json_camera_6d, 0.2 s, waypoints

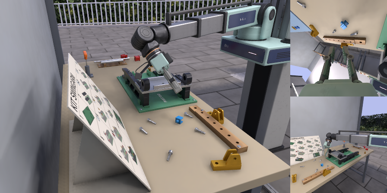R 116 -29 786, 56 83 -9, 13 2 99, 24. Base. Camera 1237, -3 -90 -43
{"arm": {"position": [0.116, -0.029, 0.786], "rotation": [-0.820, 0.564, 0.094, 0.126, 0.018, 0.992], "gripper": 0.024}, "base": [0.000, 0.000, 0.000]}

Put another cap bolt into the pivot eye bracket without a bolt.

{"arm": {"position": [0.126, -0.012, 0.772], "rotation": [-0.774, 0.561, 0.293, 0.294, -0.092, 0.952], "gripper": 0.024}, "base": [0.000, 0.000, 0.000]}
